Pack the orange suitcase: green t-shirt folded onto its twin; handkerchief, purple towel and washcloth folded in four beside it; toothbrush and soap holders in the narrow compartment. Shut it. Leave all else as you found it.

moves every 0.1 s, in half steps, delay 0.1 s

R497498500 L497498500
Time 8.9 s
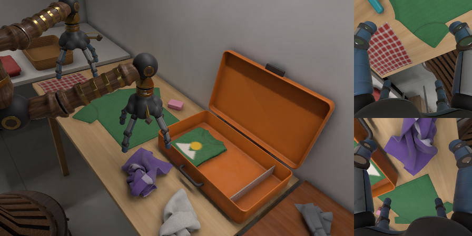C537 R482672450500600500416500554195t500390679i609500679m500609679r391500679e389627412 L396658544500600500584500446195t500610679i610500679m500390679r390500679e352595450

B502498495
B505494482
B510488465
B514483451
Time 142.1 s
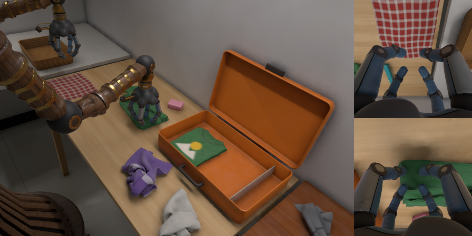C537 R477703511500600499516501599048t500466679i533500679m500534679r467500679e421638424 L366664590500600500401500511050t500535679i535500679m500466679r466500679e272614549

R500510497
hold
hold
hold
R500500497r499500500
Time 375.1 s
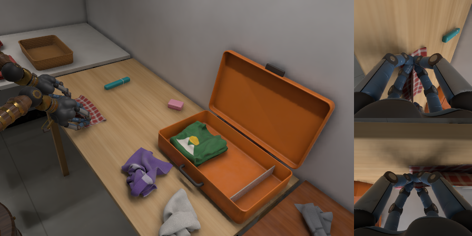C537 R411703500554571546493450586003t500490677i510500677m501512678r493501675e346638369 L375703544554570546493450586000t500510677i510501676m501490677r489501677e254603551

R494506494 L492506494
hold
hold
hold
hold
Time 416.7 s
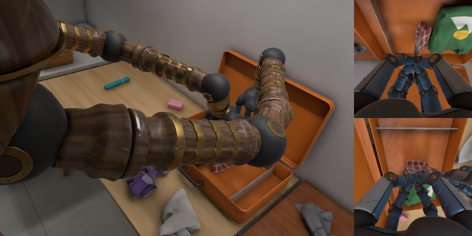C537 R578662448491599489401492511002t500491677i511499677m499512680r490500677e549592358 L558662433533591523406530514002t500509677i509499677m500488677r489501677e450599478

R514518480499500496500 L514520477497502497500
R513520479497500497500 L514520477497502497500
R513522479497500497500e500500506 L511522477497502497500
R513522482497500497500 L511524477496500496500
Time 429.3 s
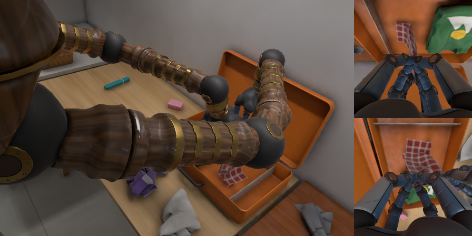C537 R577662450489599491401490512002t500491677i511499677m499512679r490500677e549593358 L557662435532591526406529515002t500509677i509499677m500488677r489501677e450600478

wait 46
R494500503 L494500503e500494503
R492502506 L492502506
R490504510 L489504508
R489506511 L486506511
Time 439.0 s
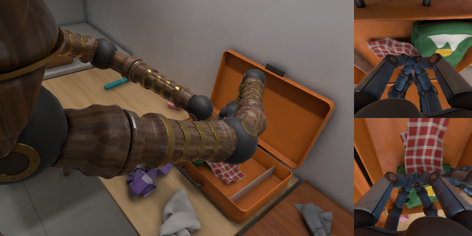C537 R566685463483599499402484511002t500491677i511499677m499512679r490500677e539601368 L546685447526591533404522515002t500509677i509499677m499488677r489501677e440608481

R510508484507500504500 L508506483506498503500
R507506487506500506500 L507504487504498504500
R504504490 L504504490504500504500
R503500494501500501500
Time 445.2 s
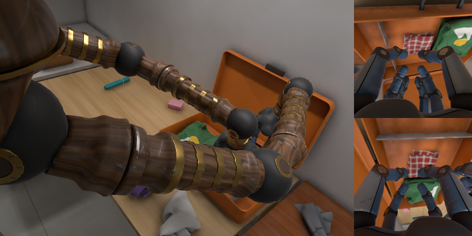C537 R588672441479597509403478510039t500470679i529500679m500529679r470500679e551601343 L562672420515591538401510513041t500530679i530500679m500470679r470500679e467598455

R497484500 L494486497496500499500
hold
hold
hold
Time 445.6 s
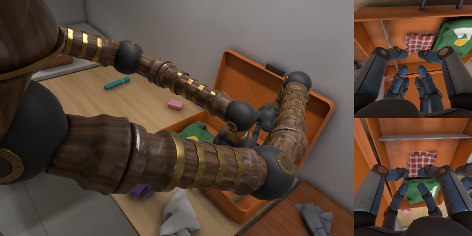C537 R588669441481598507402481511039t500470679i529500679m500529679r470500679e551600344 L561669420516593534402512513041t500530679i530500679m500470679r470500679e466598457

hold
L496496501
R494496500
R493496501
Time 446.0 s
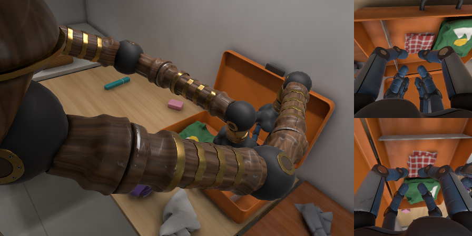C537 R588669441481598507403480511039t500470679i529500679m500529679r470500679e551600344 L561669420516593534402512513041t500530679i530500679m500470679r470500679e466598457

hold
hold
hold
R497492500e501488507 L497494500
R497482500e501478507 L497482500e503482497
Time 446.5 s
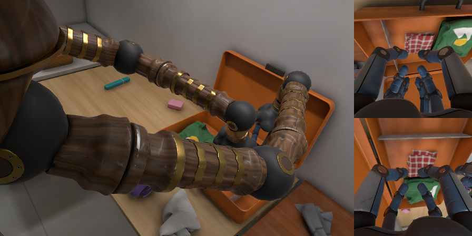C537 R587669441481598507403480511039t500470679i529500679m500529679r470500679e551600344 L561669420516593535402512513041t500530679i530500679m500470679r470500679e466598457

R497466500e500466508 L497466500e503466497
R496454499e500458508 L496454501e503458497
R496450499e500456508 L494452500e503458497
R496456499e499460510 L497456500e501462496
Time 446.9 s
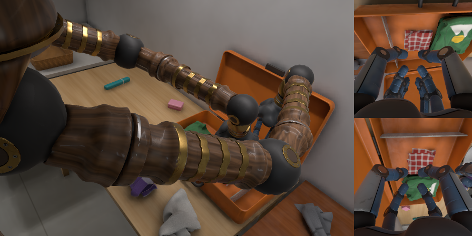C537 R588662441481598507402481511039t500470679i529500679m500529679r470500679e552593343 L561663420516592535402512513041t500530679i530500679m500470679r470500679e466592458

R497462500e497462511 L497462500e503464494
R497464500e497462511 L497466500e503464494
R497464500e497460511 L497464500e503464494
R497462500e497460511 L497460500e501462496
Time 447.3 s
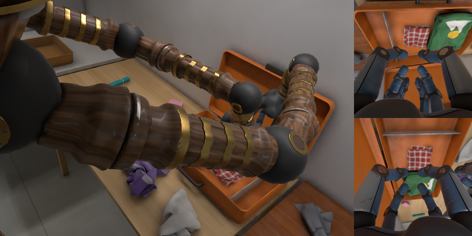C537 R588653441481598507403480511039t500470679i529500679m500529679r470500679e552585343 L561654420516593535402512513041t500530679i530500679m500470679r470500679e466584458

R496462499e497462511 L497462500e501464496
R494474500e494464511 L497474500e501468493
hold
R497498500
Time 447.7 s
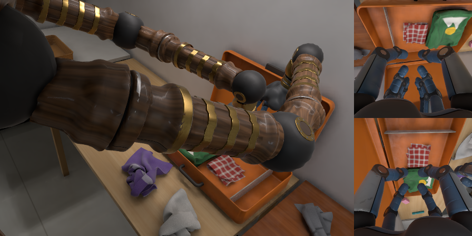C537 R587646441481598507402480511039t500470679i529500679m500529679r470500679e552577343 L561647420516593534402512513041t500530679i530500679m500470679r470500679e466576457

hold
hold
hold
R486496494500500497500t500497500i503500500m500503500r498500500 L483498506t500502500i502500500m500498500r498500500
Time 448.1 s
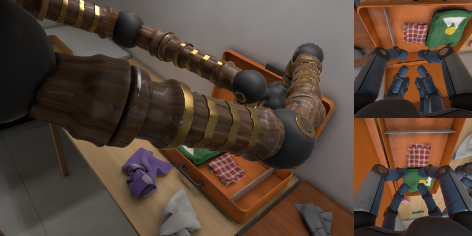C537 R588647441481598507403480511039t500470679i529500679m500529679r470500679e552577343 L561647420516593535402512513041t500530679i530500679m500470679r470500679e466575457

R476498487500500494500 L467498513496500501500i503500500
R466498480499500493500t500496500i504500500m500504500r496500500 L455500520493500501500t500504500i504500500m500496500r496500500
R459498476497500492500t500498500 L448502524492500500500t500502500i502500500m500498500r498500500
R449502472496500490500t500496500i504500500m500504500r496500500 L435504528490500501500t500504500i504500500m500496500r496500500e451518552
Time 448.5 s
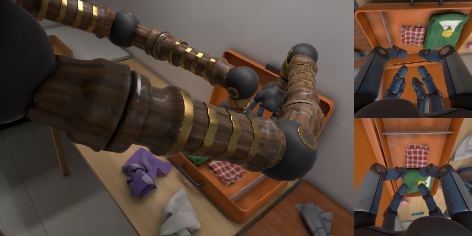C537 R584647438485599506402484511045t500467679i532500679m500532679r468500679e552580338 L556647422515593532402512513045t500532679i532500679m500468679r468500679e461578463

R442504468496500490500t500498500 L424504531487500504500t500502500i502500500
R438504466494498489500t500496500i505500500m500504500r496500500 L417506533484502504500t500504500i505500500m500495500r495500500
R432506466494498489500t500498500i503500500 L412508534484502504500t500502500i502500500m500498500r497500500
R429506469494500489500t500496500i504500500m500504500r495500500e493518473 L408508533487500504500t500504500i505500500m500496500r495500500e418528551
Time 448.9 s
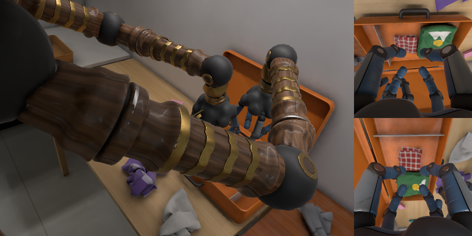C537 R572648431494600504401493511053t500464679i536500679m500536679r464500679e550586328 L540649429515596523402512513053t500536679i536500679m500464679r464500679e447584476

R431506470494500492500t500498500i502500500r498500500 L408508530486500506500t500502500i502500500m499498500r498500500e417524547
R433508468496498496500t500496500i504500500m505504500r496500500 L408508535486498506500t500505500i505500500m495496500r496500500e412526543
R433510465m506500500 L410510543486494506500t500503500i503500500m490500500r498500500e405528538
R435512460t500495500i505500500m512501500r495500500 L408510547486490506500t500505500i505500500m484500500r495500500e402526535
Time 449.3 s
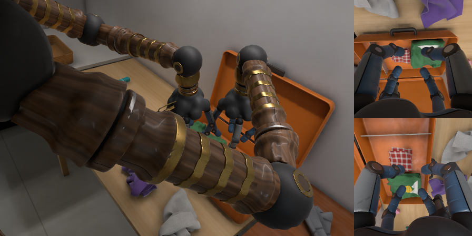C537 R556649426501600500401501514065t500460679i540500679m487545679r460500679e548591323 L520651433513598513402511516066t500540679i540500679m513455679r460500679e429590486

R436512459t500497500i503500500m518497500r497500500 L407508551489486506500t500503500i503500500m478504500r497500500
R438514458t500496500i504500500m525497500r496500500e499508451 L405510552487482507500t500504500i504500500m474505500r495500500
R433516456t500497500i503500500m530496501r497500500e504500445 L408512552484478504500t500503500i503500500m470506500
R426514472t500496500i504500500m509503500r496500500e493514462 L405516518483486506500t500504500i504500500m495497500r496500500
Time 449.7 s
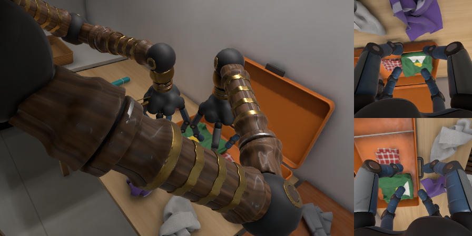C537 R542652420502600496402502517070t500455679i544500679m496545678r456500679e546595319 L500653440509599511402507518071t500545679i544500679m501454679r456500679e410593494

R426516480t500498500m499502501e484524482 L407514514489490508500t500502500m504497501
R432516486t500496500i504500500m496505501r496500500e490512493 L411514510492494508500t500504500i504500500m507495501r496500500
R436516487t500498500m496503501e507488501 L417514507494498508500t500502500m504497500
R445512490t500496500i504500500m498505500r496500500e507490504 L428512507496498507500t500504500i504500500m502495500r496500500
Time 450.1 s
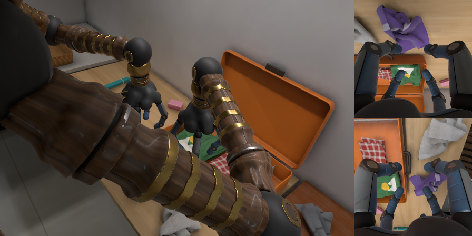C537 R526656416501600500401501511077t500451679i548500679m502548679r452500679e543599314 L479656443505600503401504512077t500549679i548500679m498452679r452500679e389598496

R455510492t500498500m499502500e497504506 L439510504496498507500t500502500m501498500r498500500
R463508494t500496500i504500500m500504500r496500500 L453508501t500504500i504500500m500496500r496500500
R472506494m500503500 L466504500499500504500m500497500
R484504496 L482502499
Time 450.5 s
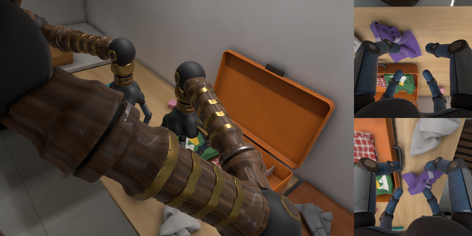C537 R515658414501600500401501511085t500448679i552500679m500552679r448500679e544599314 L466658444502600501401501511085t500553679i552500679m500448679r448500679e376598497

hold
hold
hold
hold
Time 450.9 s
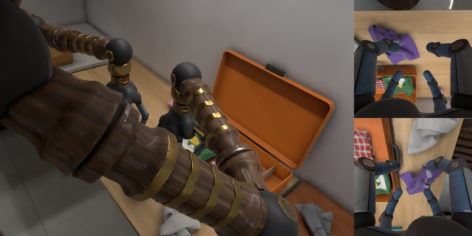C537 R514659414500600500401500510089t500446679i554500679m500554679r446500679e543599314 L464659445500600500401500511090t500555679i554500679m500446679r446500679e374598497

hold
R500498497
hold
R500500497
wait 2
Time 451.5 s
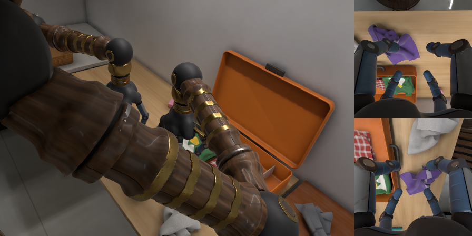C537 R514659414500600500401500510089t500446679i554500679m500554679r446500679e543599314 L464659445500600500401500511090t500555679i554500679m500446679r446500679e374598497

hold
L501506501501504499500t500494500i494500500m500506500r506500500
L506516503500508497500t500488500i488500500m500511500r511500500
L511526506501514496500t500487500i488500500m500512500r512500500
L514532508503518494500t500487500i487500500m500512500r512500500
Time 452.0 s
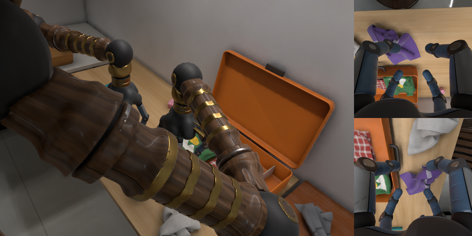C537 R514659414500600500401500510089t500446679i554500679m500554679r446500679e543599314 L464661445501600500401501514079t500549679i549500679m500450679r450500679e374597497

L517538508503520494500t500494500i494500500m500511500r511500500
L520544511503522494500t500494500i494500500m500505500r505500500
L521546513503524492500t500498499i498500499
L521548513503526492500t500494498i492500498m500505498r505500498
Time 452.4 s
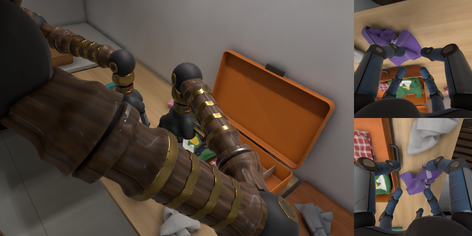C537 R514659414500600500401500510089t500446679i554500679m500554679r446500679e543599314 L469670447505600502405504529054t500537679i538500679m500463679r463500679e375596498

L523548511503526492500t500499500i498500500m500502500r502500500
L523548511503526492500t500498500i497500499m500504499r504500499
L521546510503526492500t500502501i501500501m500500501r500500501
L521544510503524492500
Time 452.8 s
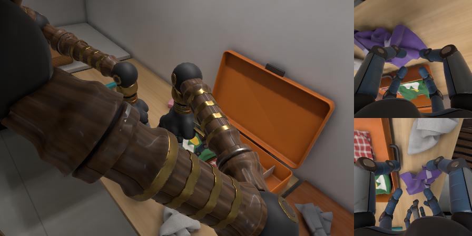C537 R514659414500600500401500510089t500446679i554500679m500554679r446500679e543599314 L474681451511599502413508548048t500534679i534500678m500466678r466500678e377596498

L518540510501520493500
L514534508503518494500
L511524506503514494500
L507516504501510496500
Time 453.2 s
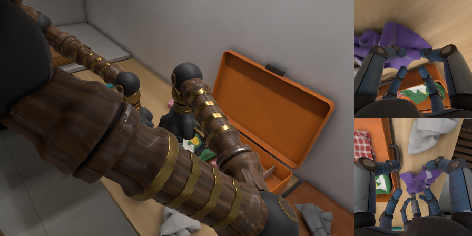C537 R514659414500600500401500510089t500446679i554500679m500554679r446500679e543599314 L479691453516599502423511562050t500535679i535500679m500466679r466500679e379595499

L504508501
L500502500
hold
hold
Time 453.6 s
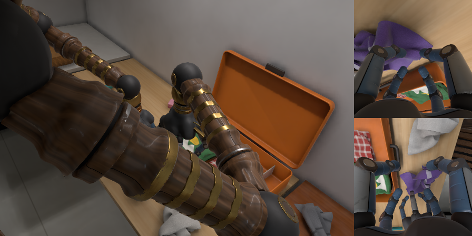C537 R514659414500600500401500510089t500446679i554500679m500554679r446500679e543599314 L480693454517598502426512566050t500535679i535500679m500466679r466500679e379595499

L500506497
L501516499
L501522501
L501528501
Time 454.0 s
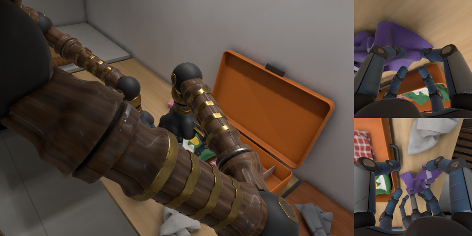C537 R514659414500600500401500510089t500446679i554500679m500554679r446500679e543599314 L481695454517598502426512566050t500535679i535500679m500466679r466500679e379596498

L501530501
L501528501
L500524500
L499518499
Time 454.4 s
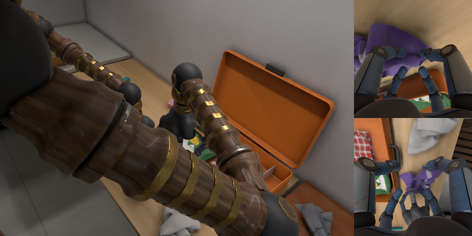C537 R514659414500600500401500510089t500446679i554500679m500554679r446500679e543599314 L481702454517598502426512566050t500535679i535500679m500466679r466500679e380599496

L499508499
hold
hold
Lt500497499i496500499m500504499r504500499
Lt500492497i488500495m500512495r512500495
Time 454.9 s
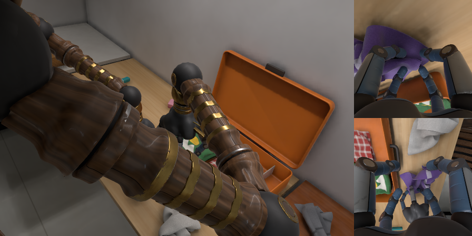C537 R514659414500600500401500510089t500446679i554500679m500554679r446500679e543599314 L481704454517598502426512566050t500535679i535500679m500466679r466500679e380600495

Lt500486494i480500491m500520491r520500491
Lt500487494i482500491m500518491r519500491
Lt500490495i485500493m500515493r515500493
Lt500507505i511500507m500489507r489500507
